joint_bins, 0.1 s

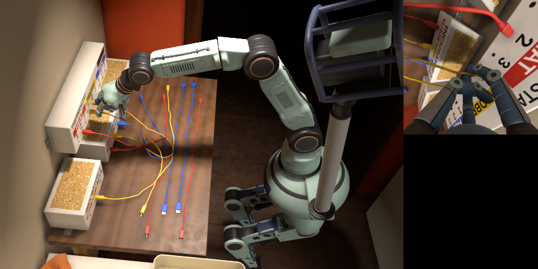R joints -5 17 77 -8 38 11, 664 39 197, 60 -2 -80, 80 -2 60, 16, tips 0 28 102, 8 -5 145, -9 -4 145. Torso joints 148. Base. Camera 346 938 1129, -2 -67 -74, -100 -5 7

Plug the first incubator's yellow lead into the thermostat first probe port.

128 126 132 127 126 129 38 128 128 128 128 128 128 128 128 128 128 128 128 128
